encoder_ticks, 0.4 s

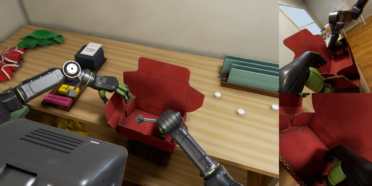R joints 54 19 -58 98 29 -85 47, 532 -26 817, -1 0 -100, 98 22 -1, 49, tips 15 14 124, 21 78 125, 4 78 125, -12 80 121, -28 81 109. L joints 76 55 -75 85 128 -53 -59, 535 180 916, 11 -34 -93, -28 89 -36, 64, tips 15 -7 125, 21 -86 125, 4 -86 125, -13 -87 122, -27 -89 109. Torso joints 340. Base. Camera -30 -163 1618, 65 28 -71, 38 -93 -2
2661,2262,1387,3158,2382,1081,2578,49,15,14,124,21,78,125,4,78,125,-12,80,121,-28,81,109,2909,2675,1190,3020,3507,1443,1380,64,15,-7,125,21,-86,125,4,-86,125,-13,-87,122,-27,-89,109,340,0,0,2048

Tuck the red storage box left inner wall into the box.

2656,2261,1383,3150,2385,1083,2575,52,15,14,124,22,81,126,5,81,126,-12,80,121,-28,81,109,2943,2608,1174,3005,3514,1416,1383,64,15,-7,125,21,-86,125,4,-86,125,-13,-87,122,-27,-88,109,339,0,0,2048
